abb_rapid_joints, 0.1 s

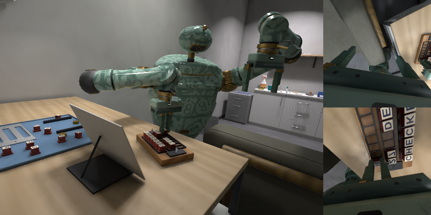R joints 105 48 -79 127 -127 121 19, 438 -179 49, -1 1 -100, 31 -95 -1, 17. L joints 143 32 -97 93 164 -124 106, 512 143 231, 0 0 -100, 0 -100 0, 110. Torso joints 163. Base. Camera 1079 -331 301, -95 20 -24, 19 98 6
T_ROB_R: MoveAbsJ [104.6,48.2,-78.5,127.1,-127.0,121.4,19.4], vmax, fine, tool0;
T_ROB_R: g_MoveTo 16.6;
T_ROB_L: MoveAbsJ [142.9,31.6,-97.4,93.5,163.7,-123.6,105.5], vmax, fine, tool0;
T_ROB_L: g_MoveTo 110.0;
Set_torso [162.9];
Set_base [0.0,0.0,0.0];

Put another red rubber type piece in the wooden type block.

T_ROB_R: MoveAbsJ [104.6,48.1,-78.6,126.9,-127.0,121.4,19.4], vmax, fine, tool0;
T_ROB_R: g_MoveTo 26.6;
Set_base [0.0,-0.1,0.0];
